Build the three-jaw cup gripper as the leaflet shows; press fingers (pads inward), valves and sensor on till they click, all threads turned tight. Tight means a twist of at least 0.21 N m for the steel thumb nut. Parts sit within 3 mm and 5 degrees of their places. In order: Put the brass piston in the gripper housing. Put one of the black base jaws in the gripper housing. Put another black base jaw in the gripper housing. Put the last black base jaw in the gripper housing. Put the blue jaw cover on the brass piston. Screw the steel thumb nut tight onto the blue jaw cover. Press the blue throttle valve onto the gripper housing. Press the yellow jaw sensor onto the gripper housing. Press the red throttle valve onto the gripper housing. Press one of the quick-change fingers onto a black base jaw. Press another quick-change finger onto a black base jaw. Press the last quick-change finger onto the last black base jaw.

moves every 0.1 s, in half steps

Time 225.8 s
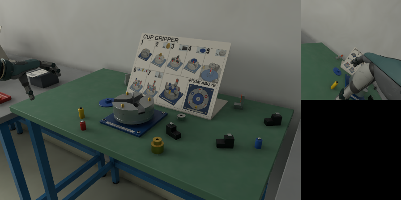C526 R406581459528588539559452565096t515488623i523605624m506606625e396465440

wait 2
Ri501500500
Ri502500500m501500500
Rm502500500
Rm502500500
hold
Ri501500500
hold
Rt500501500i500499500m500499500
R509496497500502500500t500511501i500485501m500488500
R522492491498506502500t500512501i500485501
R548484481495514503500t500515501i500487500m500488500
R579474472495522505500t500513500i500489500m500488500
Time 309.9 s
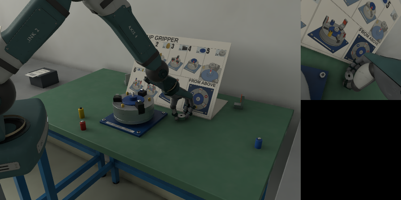C526 R526620468500600500588500548025t515526624i524566625m506566625e453499423

R490450500i499494499
R471422501500496500500
R443406503500494500500
R416402507500490500500t501511497i499493498m500496498
R393410507500486500500t501512497i499492498m500495498
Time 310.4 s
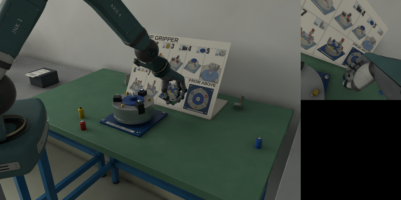C526 R515600468500600500585499552025t515526624i524566626m506566625e438487417

R379424509500484502500t501513497
R377440510500482502500
R383458509500482502500
R401478508500484502500
R430500509500488502500
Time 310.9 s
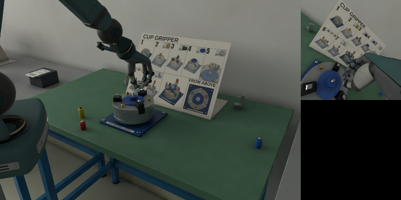C526 R488587469501600500578499563025t515526624i524566626m507566625e415477405

R458514507500492502500
R481516505
R491510503
R498506502500500502500
R500502502
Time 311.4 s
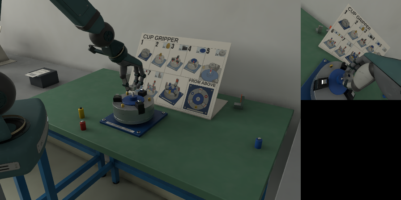C526 R481589470500600500575500567025t515526624i524566626m507566625e414476406

hold
hold
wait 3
R498502500
R498506500502502500500
R500508500
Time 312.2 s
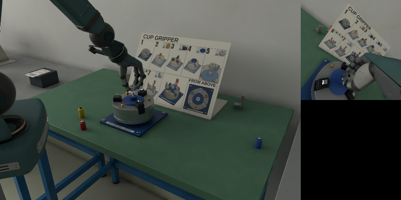C526 R481590470500600500575500566025t515526624i524566626m507566625e414477406

R500510500500502502500
R500510500
R500510500
R500508500
R500508500
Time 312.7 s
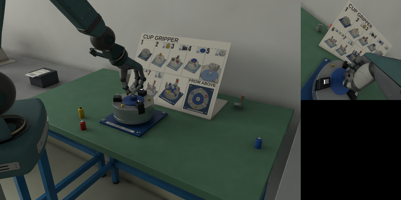C526 R481593471499600500575501566025t515526624i524566626m507566625e416477407

R500510500
R500510500
R500508500
hold
hold
